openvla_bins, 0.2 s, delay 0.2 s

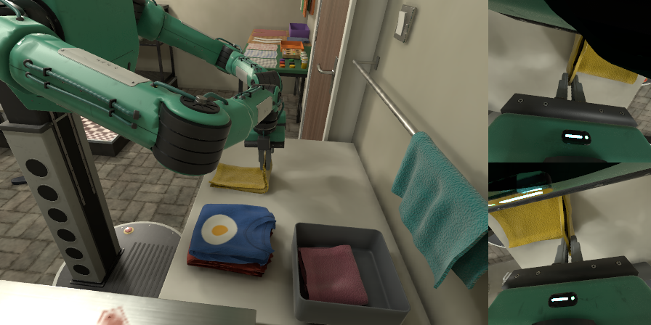R 63 8 866, 5 84 54, 99 3 -14, 7. L 81 -44 943, 8 89 45, -99 1 15, 8. Base. Camera 571, 3 -83 -55

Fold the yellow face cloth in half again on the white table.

107 124 131 126 136 118 10 107 125 131 126 135 118 10 128 128 128
